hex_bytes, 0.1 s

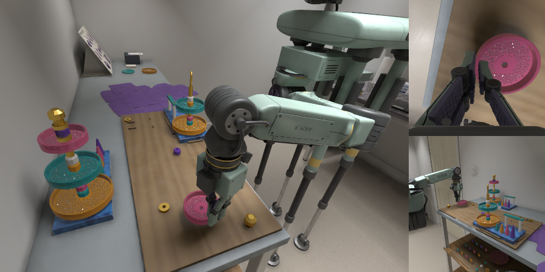R 49 383 295, 0 100 -1, -67 0 74, 3. Base. Camera 450, 4 53 85, 100 -7 0

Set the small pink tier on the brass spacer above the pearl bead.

7798C2750800800800FFF800800800
